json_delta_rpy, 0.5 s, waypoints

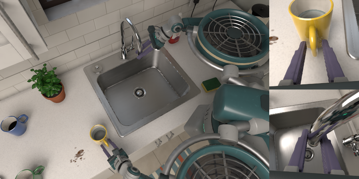R 468 -295 398, 62 31 -72, 46 -89 1, 23. L 517 132 210, 70 -49 -52, -57 -82 0, 32. Camera 336 287 1141, 12 -46 -88, -97 -26 0

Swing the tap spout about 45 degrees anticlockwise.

{"right": {"position": {"x": -0.2, "y": 0.5, "z": 0.0}, "rotation": {"roll": 0.2, "pitch": 0.1, "yaw": 0.0}, "grip": 0.22}, "left": {"position": {"x": -29.2, "y": 34.4, "z": 51.4}, "rotation": {"roll": 0.3, "pitch": 0.5, "yaw": 0.1}}}
